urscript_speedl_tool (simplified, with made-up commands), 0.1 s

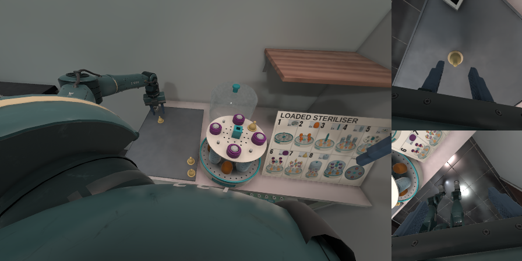R 394 240 97, 0 100 0, 80 0 -59, 110. L -222 516 600, 1 100 0, 97 -1 23, 46. Base. Head 36 49. Camera 597, 0 75 66, 100 0 0

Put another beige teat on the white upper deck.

right: speedl(in_tool([0.000, 0.000, 0.000, 0.00, 0.00, 0.00]), a=5)
right: rq_move(0)
left: speedl(in_tool([0.000, 0.000, 0.000, 0.00, 0.00, 0.00]), a=5)
left: rq_move(149)
set_base([0.000, 0.000, 0.00])
set_head([0.00, 0.00])
